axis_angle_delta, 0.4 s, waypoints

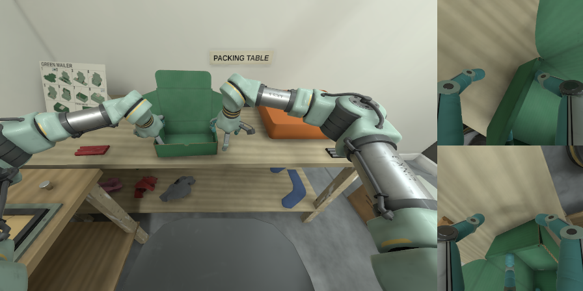R 588 -28 71, 31 10 -94, -45 89 -5, 96, tips 0 -56 147, 49 28 146, -49 27 145. L 608 268 67, 55 14 -83, 80 -39 46, 92, tips 0 50 147, 48 -28 146, -45 -36 146. Base. Head 0 42. Camera 104 -1 457, 74 0 -67, 0 -100 0

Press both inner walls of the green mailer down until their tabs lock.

right position: -0.4 -0.5 -2.8; rotation: -0.71 0.70 -0.12 6.2; gripper: 8.3; thumb: 0.0 0.0 0.0; index: 0.0 0.0 0.0; middle: 3.3 -1.0 -0.1
left position: 0.1 1.4 0.1; rotation: -0.37 -0.32 0.87 2.3; gripper: 7.8; thumb: 0.0 -0.1 0.0; index: 0.0 0.0 0.0; middle: 0.7 0.4 0.0
base: 0.0 0.0 0.0
head: 0.2 0.0
